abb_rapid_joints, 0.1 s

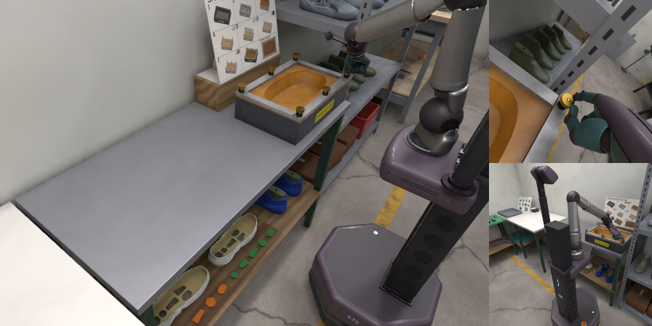R joints -38 15 -55 116 -32 49 95, 414 -176 951, 0 0 -100, 0 -100 0, 0, tips 33 78 95, 31 121 116, 5 40 64, -10 38 58, -22 38 54. Torso joints 600. Base. Camera 57 1066 1509, 42 -64 -64, -81 -59 7
MoveAbsJ [-38.3,15.2,-54.9,116.0,-31.6,49.3,95.0], vmax, fine, tool0;
g_MoveTo 0.0;
Set_thumb [33.0,78.1,94.7];
Set_index [30.7,121.1,116.0];
Set_middle [5.4,40.1,64.2];
Set_ring [-9.6,37.8,58.4];
Set_little [-22.2,37.8,54.4];
Set_torso [600.4];
Set_base [0.0,0.0,0.0];

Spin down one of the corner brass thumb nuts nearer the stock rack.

MoveAbsJ [-40.9,15.0,-54.3,116.0,-31.5,51.3,97.5], vmax, fine, tool0;
Set_thumb [33.1,78.2,94.8];
Set_index [26.7,112.1,121.0];
Set_middle [5.4,39.7,64.4];
Set_ring [-9.7,37.8,59.1];
Set_little [-22.0,37.8,54.3];
Set_base [-0.1,0.2,0.0];
